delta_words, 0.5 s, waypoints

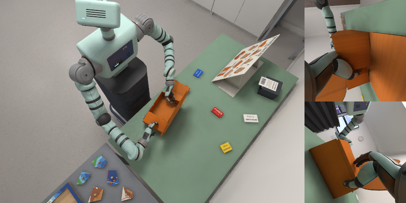R -28 1059 294, 59 67 45, 18 -65 74, 54, tips 13 6 104, 18 73 105, 4 73 105. L 101 1106 503, 55 63 -56, 66 9 75, 0, tips 11 -33 103, 18 -43 105, 3 -42 105. Base. Camera 1143, -4 91 41, 100 4 0

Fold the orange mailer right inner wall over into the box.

R right 15 down 16 away 28 tipnear 15 cw 6 tipleft 3 close 1t500500500i499499501m500500500 L right 1 down 7 tipright 1t506472486i498520489m501509494 B500500500
